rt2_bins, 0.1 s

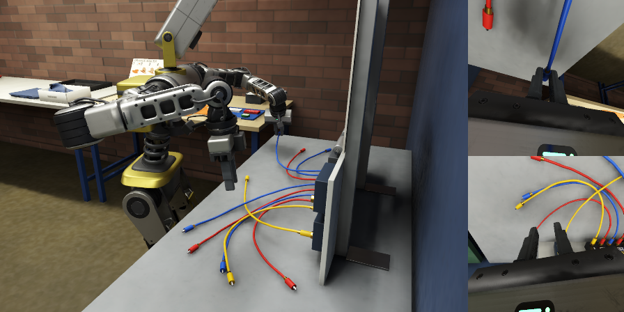R 314 -431 206, 13 1 -99, 0 100 1, 29. L 393 356 74, 4 49 -87, -100 8 0, 13. Base. Camera 446 -1173 569, -15 92 -37, 99 16 -1

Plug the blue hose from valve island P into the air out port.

0 128 128 128 128 128 128 189 131 122 137 128 128 114 255 128 128 128
